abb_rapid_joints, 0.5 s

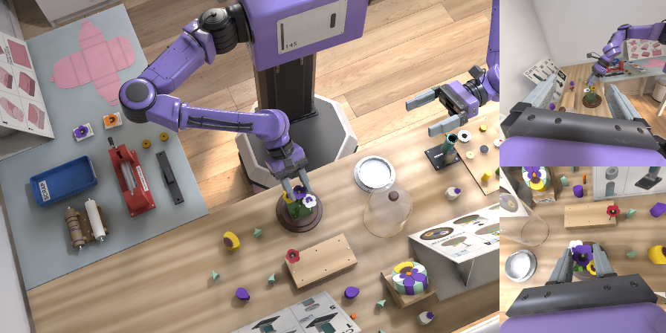R joints 101 65 72 133 30 73 48, 505 -181 954, 64 12 -76, 19 -98 0, 39. L joints 146 50 20 105 59 -71 62, 500 137 1140, 6 -100 -7, -94 -4 -34, 94. Torso joints 730. Base. Camera 1009 -376 2332, -41 6 -91, 32 94 -8
T_ROB_R: MoveAbsJ [101.1,65.3,72.3,132.7,30.4,72.8,48.1], vmax, fine, tool0;
T_ROB_R: g_MoveTo 38.5;
T_ROB_L: MoveAbsJ [145.8,50.0,19.9,105.0,59.3,-71.2,62.0], vmax, fine, tool0;
T_ROB_L: g_MoveTo 94.0;
Set_torso [730.0];
Set_base [0.0,0.0,0.0];

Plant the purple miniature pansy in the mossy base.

T_ROB_R: MoveAbsJ [99.4,65.3,71.2,131.9,28.6,71.0,49.2], vmax, fine, tool0;
T_ROB_R: g_MoveTo 35.6;
Set_base [-0.1,0.0,0.0];
